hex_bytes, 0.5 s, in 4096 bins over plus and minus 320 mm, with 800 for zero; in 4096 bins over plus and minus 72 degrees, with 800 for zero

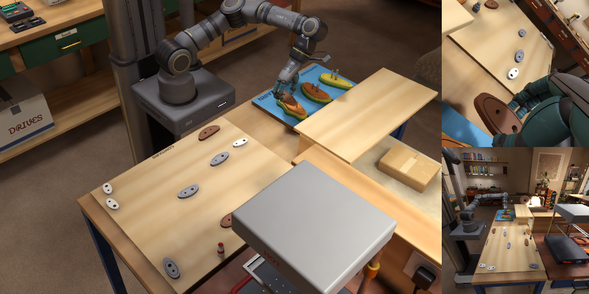R 189 807 1086, 0 100 0, -81 0 -59, 31, tips 13 18 104, 18 61 105, 3 61 105. Base. Camera 916, -2 69 73, 100 2 0

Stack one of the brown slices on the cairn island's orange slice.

80180B7FE800800800CDB8008008008008008008008008007FA901800
